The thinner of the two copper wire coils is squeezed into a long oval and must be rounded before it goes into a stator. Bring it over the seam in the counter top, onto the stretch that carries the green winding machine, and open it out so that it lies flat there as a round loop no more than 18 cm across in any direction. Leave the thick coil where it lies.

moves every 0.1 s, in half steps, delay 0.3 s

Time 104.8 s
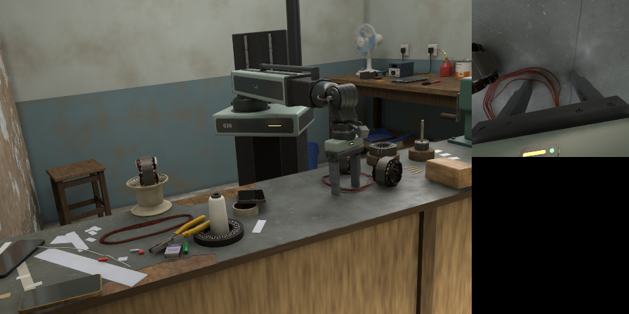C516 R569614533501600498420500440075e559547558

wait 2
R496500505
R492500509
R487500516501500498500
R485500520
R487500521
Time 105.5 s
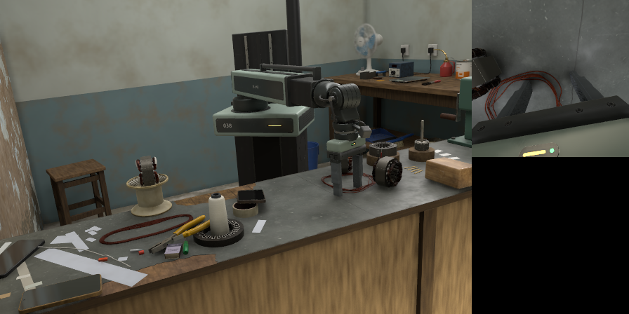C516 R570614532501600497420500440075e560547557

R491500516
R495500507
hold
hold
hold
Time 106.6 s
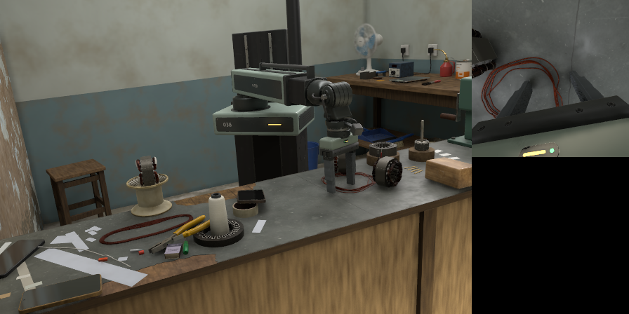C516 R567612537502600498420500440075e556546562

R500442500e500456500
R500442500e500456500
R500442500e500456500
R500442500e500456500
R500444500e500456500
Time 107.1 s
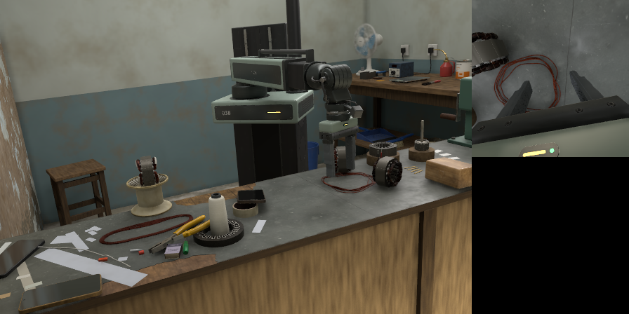C516 R567600537502600498420500440075e556534562

R499444502e500456500
R499450502e501456498
R500464500e501464498
R501482498e502482496
hold
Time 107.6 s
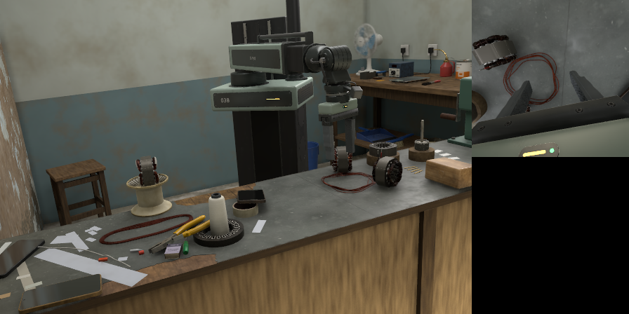C516 R567587537502600498420500440075e556522562

hold
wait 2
R489500489494504498500
R480498476487508495500
R467496460482514492500
R459490448476516490500
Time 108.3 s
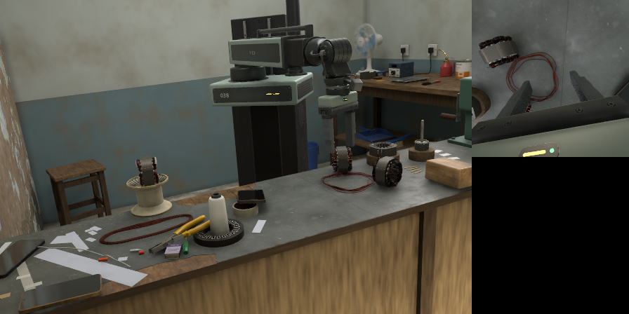C516 R567584537502600498420500440075e556517562

R456486445473518486500
R454482444471518486500
R455478442471518488500
R454476444471518488500
R454472444471518488500
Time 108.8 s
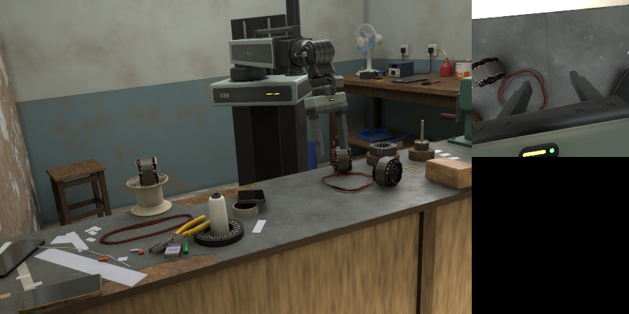C516 R558582526509598480413498451075e545517564

R454468444471518488500
R454462444471520488500
R453460446472520488500
R462466456478514491500
R475474468483510493500
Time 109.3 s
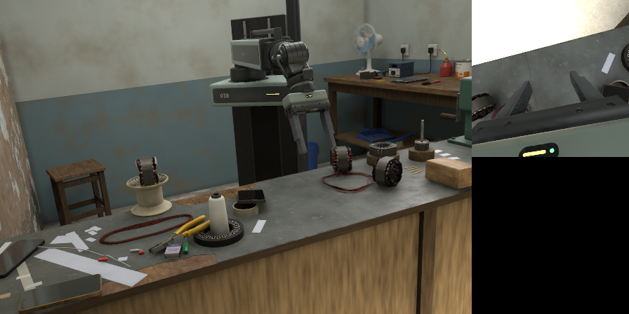C516 R546576511514588454406498467075e532517566

R485484483490506498500
R495492496
hold
hold
hold
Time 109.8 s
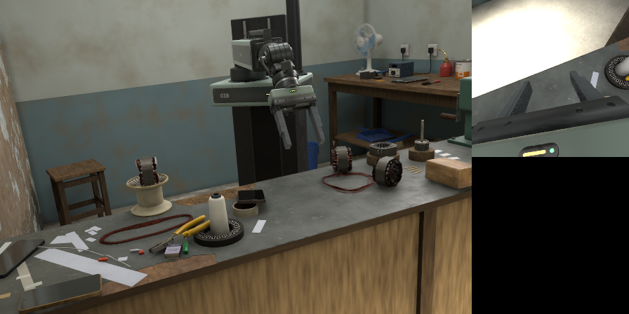C516 R537569501514577438402500478075e525517567

hold
hold
hold
hold
hold
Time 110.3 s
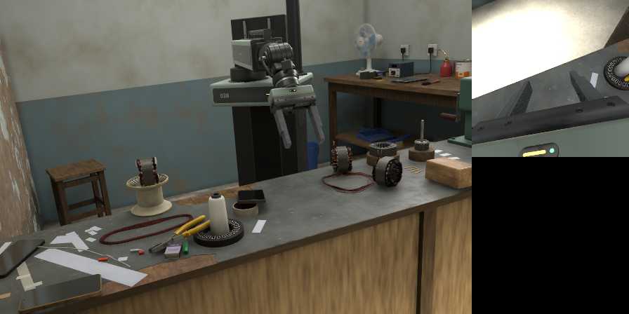C516 R537568501514577437402500479075e525517568

hold
hold
hold
hold
hold
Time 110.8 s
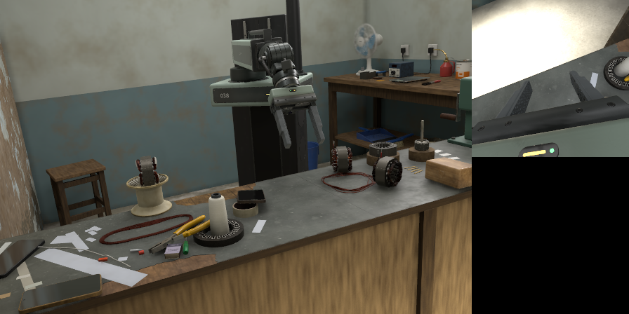C516 R537568501514577437402500479075e525517568

done
